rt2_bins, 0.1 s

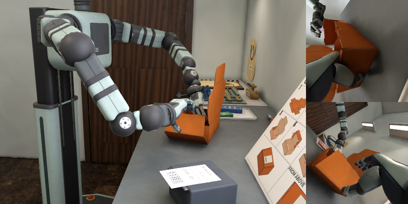R 523 -188 108, 23 68 -70, 11 69 71, 66, tips 13 1 104, 18 78 107, 3 80 105, -11 80 102. L 538 95 19, 48 1 -87, -4 100 0, 3, tips 11 -31 102, 19 -46 103, 4 -48 103, -10 -50 101. Base. Camera 736 -1059 390, -33 91 -25, 94 34 1

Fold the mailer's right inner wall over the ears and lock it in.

0 128 128 127 128 128 128 65 128 129 128 128 131 129 128 127 128 128 126 128 128 128 128 128 128 128 253 128 128 128 128 128 128 128 128 128 128 128 128 128 128 128
